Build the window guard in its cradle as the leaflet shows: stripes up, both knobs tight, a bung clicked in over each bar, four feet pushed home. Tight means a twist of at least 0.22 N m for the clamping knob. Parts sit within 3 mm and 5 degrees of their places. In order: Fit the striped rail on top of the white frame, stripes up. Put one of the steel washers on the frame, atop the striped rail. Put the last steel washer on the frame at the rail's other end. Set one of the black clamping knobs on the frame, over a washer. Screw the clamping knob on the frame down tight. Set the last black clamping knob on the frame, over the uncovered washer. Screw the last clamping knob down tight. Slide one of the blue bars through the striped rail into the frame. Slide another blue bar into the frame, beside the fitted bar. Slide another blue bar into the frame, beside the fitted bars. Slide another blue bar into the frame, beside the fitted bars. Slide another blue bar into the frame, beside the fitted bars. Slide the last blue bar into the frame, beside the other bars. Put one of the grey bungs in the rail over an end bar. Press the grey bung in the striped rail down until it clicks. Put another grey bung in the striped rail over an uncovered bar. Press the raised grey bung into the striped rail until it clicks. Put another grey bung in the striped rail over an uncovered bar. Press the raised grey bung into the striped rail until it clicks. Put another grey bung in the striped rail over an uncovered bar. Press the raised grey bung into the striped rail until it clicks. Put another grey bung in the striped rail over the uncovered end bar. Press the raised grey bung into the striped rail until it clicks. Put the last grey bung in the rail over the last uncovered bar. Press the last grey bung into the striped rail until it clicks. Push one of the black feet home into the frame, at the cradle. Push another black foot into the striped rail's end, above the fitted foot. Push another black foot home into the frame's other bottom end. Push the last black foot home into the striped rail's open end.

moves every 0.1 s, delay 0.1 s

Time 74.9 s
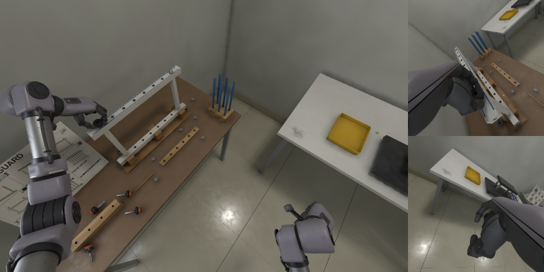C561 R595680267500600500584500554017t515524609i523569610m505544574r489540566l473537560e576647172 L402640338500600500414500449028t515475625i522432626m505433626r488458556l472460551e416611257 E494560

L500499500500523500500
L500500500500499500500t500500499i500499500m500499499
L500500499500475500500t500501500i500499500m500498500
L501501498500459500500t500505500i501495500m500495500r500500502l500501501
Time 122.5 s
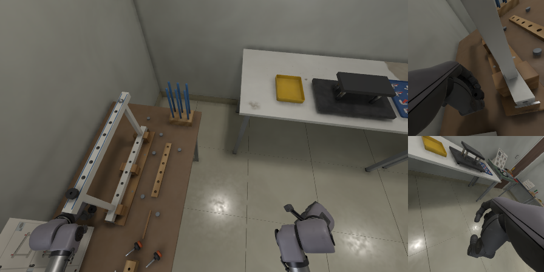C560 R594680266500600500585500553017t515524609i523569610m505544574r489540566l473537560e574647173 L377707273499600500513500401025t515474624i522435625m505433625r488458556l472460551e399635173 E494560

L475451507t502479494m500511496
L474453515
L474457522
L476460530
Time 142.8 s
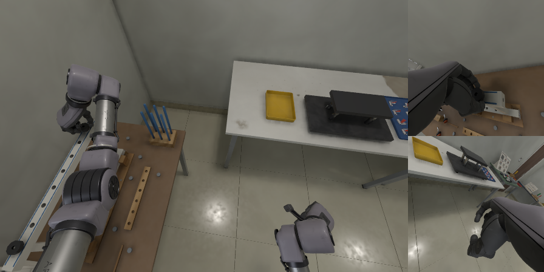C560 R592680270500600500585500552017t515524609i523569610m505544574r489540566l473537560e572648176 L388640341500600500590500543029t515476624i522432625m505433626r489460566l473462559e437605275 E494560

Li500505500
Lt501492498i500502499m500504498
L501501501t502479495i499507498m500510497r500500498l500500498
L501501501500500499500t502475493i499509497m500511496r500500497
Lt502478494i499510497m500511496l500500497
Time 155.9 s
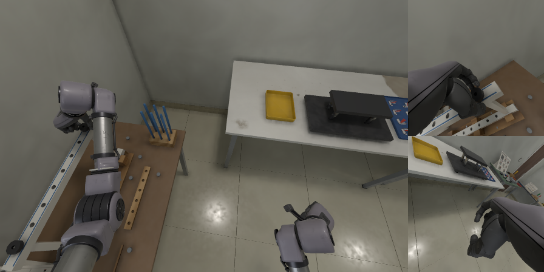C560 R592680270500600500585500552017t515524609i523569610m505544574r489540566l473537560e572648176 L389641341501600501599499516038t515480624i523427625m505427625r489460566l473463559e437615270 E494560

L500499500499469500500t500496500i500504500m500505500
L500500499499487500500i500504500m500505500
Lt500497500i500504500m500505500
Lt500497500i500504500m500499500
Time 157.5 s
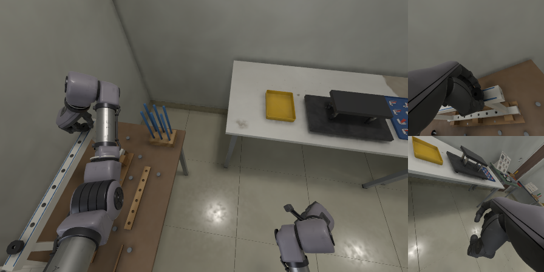C560 R592680270500600500585500552017t515524609i523569610m505544574r489540566l473537560e572648176 L389641341500600501600500499025t514474624i522434625m505433625r489460559l473462553e437621265 E494560

L500499499500555500500t503472490i499514496m500515494
L500499499500554500500t503470489i499515495m500516493r500499499l500499499
L500499499501555500500
L499499499501554500500r500499499l500499499
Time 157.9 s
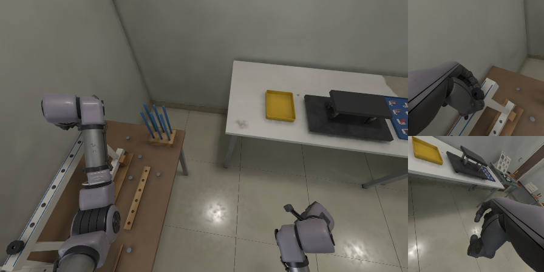C560 R592680270500600500585500552017t515524609i523569610m505544574r489540566l473537560e572648176 L389641341500600500571500430024t515473624i522434625m505434625r488459557l472461551e428631254 E494560

L499499499501555500500
L499499499500555500500
L499499499500554499500
L498499500500553499500
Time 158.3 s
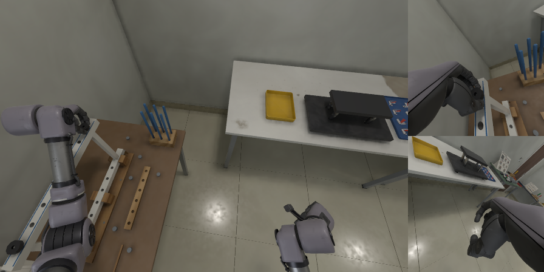C560 R592680270500600500585500552017t515524609i523569610m505544574r489540566l473537560e572648176 L389641340499600500502500400024t514473624i522435625m505434625r488458556l472460551e412628249 E494560

L498499500501555499500
L498498500501554499500t502483495i499508498m500509497
L498499500500550499500t500498500i500501500m500501500
L499499501500545499500t500501500i500499500m500499500
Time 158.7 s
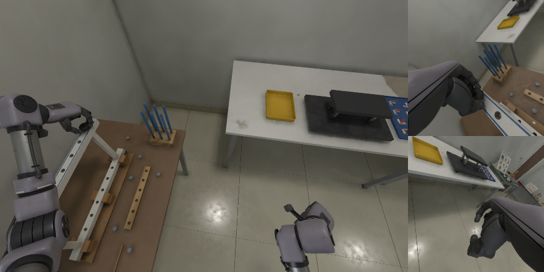C560 R592680270500600500585500552017t515524609i523569610m505544574r489540566l473537560e572648176 L388641340499600501426500432026t515475624i522434625m505434625r488458556l472460551e405613258 E494560

L500499500500528499500
L501499500500507499500i500499500m500499500
L500500500499482500500t499499500i500499500m500498500
L500500500499463499500t499503499i500496500m500495500
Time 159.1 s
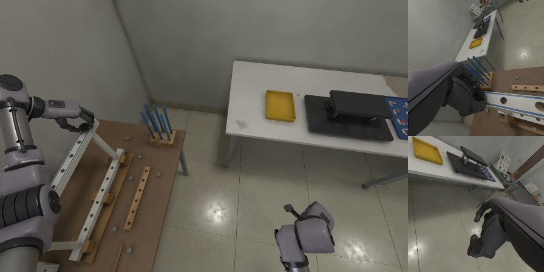C560 R592680270500600500585500552017t515524609i523569610m505544574r489540566l473537560e572648176 L388641341500600501418501443030t515477624i522432625m505432625r488458556l472460551e406608261 E494560

L501500499499452499500t499506500i501492500m500493500r500501504l500501504
L501500499499448499500t500505500i501491500r500502506l501502505
L502500500500446499500i500496500r500502507l501502506
L501500501500446500500t501500500r500501506l500501505
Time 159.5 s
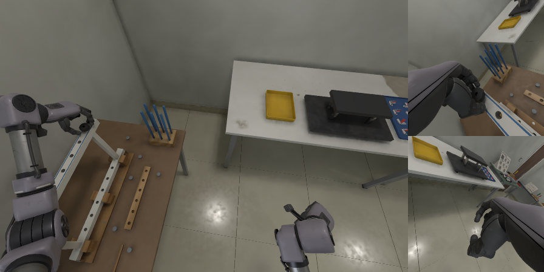C560 R592680270500600500585500552017t515524609i523569610m505544574r489540566l473537560e572648176 L389640340501600500475500403042t514482624i523423625m505425625r489460561l473462556e408625249 E494560

L501500501500446500500r500500504
L501501501500446500500i500501500l500500502
L500501501499445500500r500500501l500500501
L500501501499445500500r500500501
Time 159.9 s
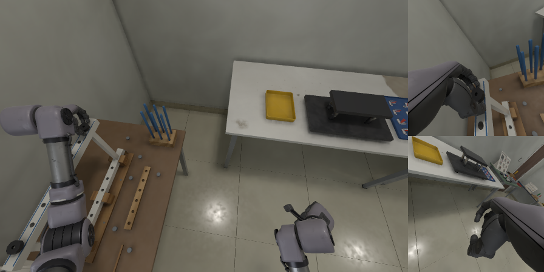C560 R592680270500600500585500552017t515524609i523569610m505544574r489540566l473537560e572648176 L389641340501600501548500413041t515481624i523425625m505425625r489460565l473462559e423631251 E494560

L500500502499444500500
L501500502498445501500
L500500501498446501500
L500500501498446500500t500499500i500501500m500501500
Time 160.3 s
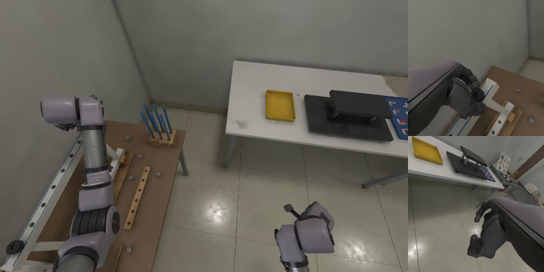C560 R592680270500600500585500552017t515524609i523569610m505544574r489540566l473537560e572648176 L389641341501600502596499472041t515481624i523425625m505425625r489460566l473462559e435625262 E494560

L500500501498446500500t500496500i500505500m500505500
L500499501498448500500t500495500
L500498500499462500500i500505500m500505500
L500499499499482500500t500496500i500505500m500501500
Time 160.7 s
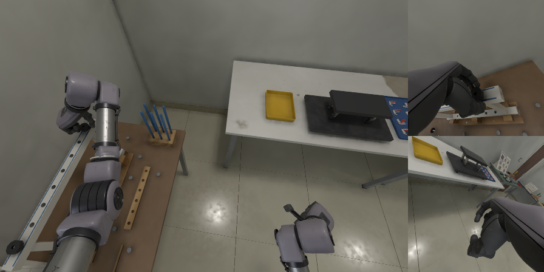C560 R592680270500600500585500552017t515524609i523569610m505544574r489540566l473537560e572648176 L389641341501600501594499535033t515478624i523429625m505429626r489460566l473462559e437607274 E494560

L500500499499495500500t500497500i500505500
Lt500496500i500505500
Lt500495499i500503499m500504499
Lt501483495i499509497m500510497r500500497l500500498
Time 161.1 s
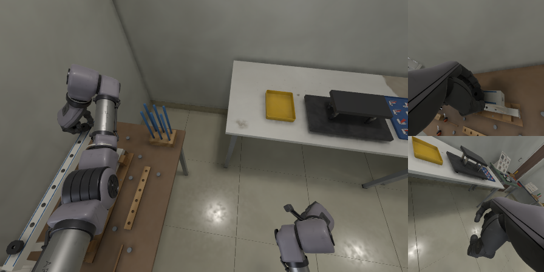C560 R592680270500600500585500552017t515524609i523569610m505544574r489540566l473537560e572648176 L388640341501600501590499543029t515475624i522432626m505430626r489460566l473462559e437605275 E494560

Lt503473490i499514495m500514494
Lt503471489i499516495m500514494r500500497l500500497
L500499499t502479494i499513497m500510497r500500497
Lt501480494i499512497r500500497l500500498
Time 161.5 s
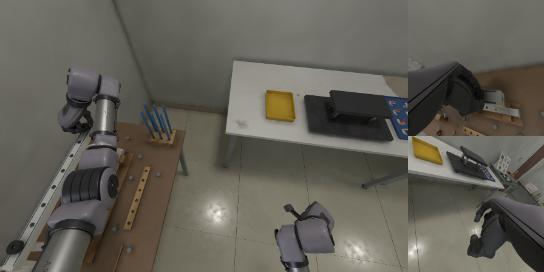C560 R592680270500600500585500552017t515524609i523569610m505544574r489540566l473537560e572648176 L389641341501600501590499543025t515473624i522433625m505433625r489460562l473462556e437605275 E494560

Lr500500497l500500498
Lt502476492i499513496m500511496r500500497l500500498
Lt502473490i499515495m500512495l500499498
Lt503470489i499516494m500514494r500499497l500499498
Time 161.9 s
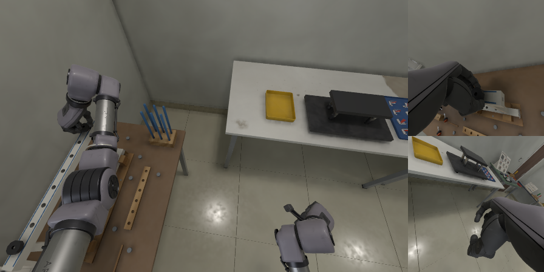C560 R592680270500600500585500552017t515524609i523569610m505544574r489540566l473537560e572648176 L389641341501600500590499543025t515474624i522433625m505433625r489460559l473462554e437605275 E494560

Li499516495l500499498
L500500500500505500500l500499498
L500500500500522500500m500513495r500499499
L500500499500541500500t502475491i499514496m500511496l500499499
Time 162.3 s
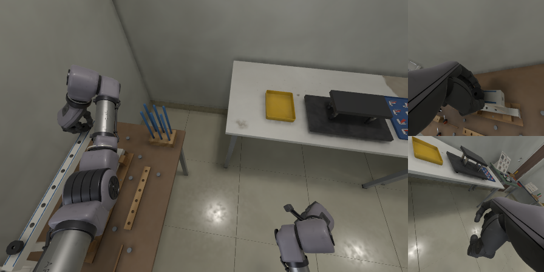C560 R592680270500600500585500552017t515524609i523569610m505544574r489540566l473537560e572648176 L389641341501600500597499525025t515473624i522434625m505433625r488458556l472461551e437609273 E494560

L501500499501551501500t502480494i499511497m500509497r500499499l500499499
L500500499501555501500t502476492i499513496m500511496r500499499
L500499499501554501500t503473490i499515495m500512495
L500499499500555500500t503471489i499517494m500514494
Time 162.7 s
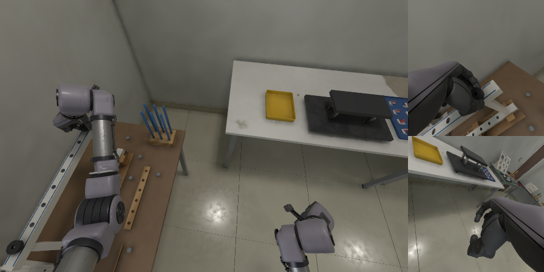C560 R592680270500600500585500552017t515524609i523569610m505544574r489540566l473537560e572648176 L389641341500600500587500451025t515473624i522433625m505433625r488457555l472460551e434627260 E494560

L500499499500554500500
L499499499501555500500m500514495
L499499499501554500500i499516495
L499499499501555500500
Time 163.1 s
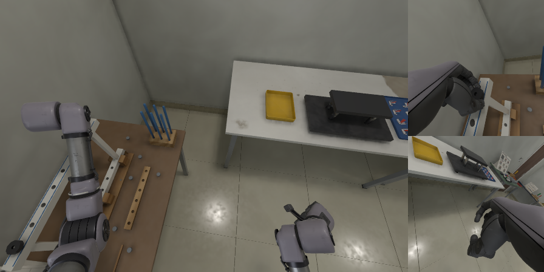C560 R592680270500600500585500552017t515524609i523569610m505544574r489540566l473537560e572648176 L389641340500600500529500404025t515473624i522434625m505433625r488457555l472460551e421631251 E494560

L498499499501554499500
L498499499501555499500
L498499500500555499500
L499499500500554499500t502478493i499513496m500511496
